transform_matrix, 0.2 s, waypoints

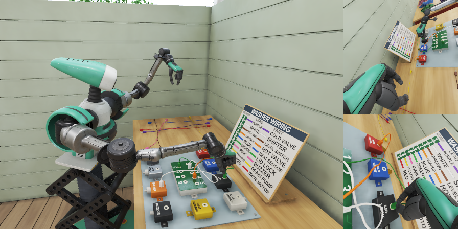R 710 -113 72, 21 0 -98, 41 91 9, 0, tips 14 40 123, 17 53 125, 6 44 72, -10 40 64, -22 40 58. L 418 387 379, 0 0 -100, -85 52 0, 15, tips 15 -26 124, 16 -68 126, 6 -44 74, -10 -40 66, -21 -39 60. Base. Camera 593 -904 594, -14 94 -32, 99 15 0
right matrix: -0.888 0.409 0.210 0.710 0.419 0.908 0.003 -0.113 -0.190 0.090 -0.978 0.072; gripper: 0.000; thumb: 0.014 0.040 0.123; index: 0.017 0.053 0.125; middle: 0.006 0.044 0.072; ring: -0.010 0.040 0.064; little: -0.022 0.040 0.058
left matrix: -0.523 -0.852 0.003 0.418 -0.852 0.523 -0.003 0.387 0.001 -0.004 -1.000 0.379; gripper: 0.015; thumb: 0.015 -0.026 0.124; index: 0.016 -0.068 0.126; middle: 0.006 -0.044 0.074; ring: -0.010 -0.040 0.066; little: -0.021 -0.039 0.060
base: 0.000 0.000 0.000

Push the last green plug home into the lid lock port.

right matrix: -0.887 0.429 0.172 0.711 0.430 0.902 -0.034 -0.114 -0.170 0.044 -0.984 0.076; gripper: 0.007; thumb: 0.015 0.030 0.124; index: 0.016 0.063 0.125; middle: 0.006 0.044 0.074; ring: -0.010 0.040 0.066; little: -0.021 0.039 0.059
left matrix: -0.523 -0.852 0.000 0.421 -0.852 0.523 -0.003 0.386 0.002 -0.002 -1.000 0.378; thumb: 0.015 -0.025 0.124; index: 0.015 -0.068 0.126; little: -0.021 -0.040 0.060
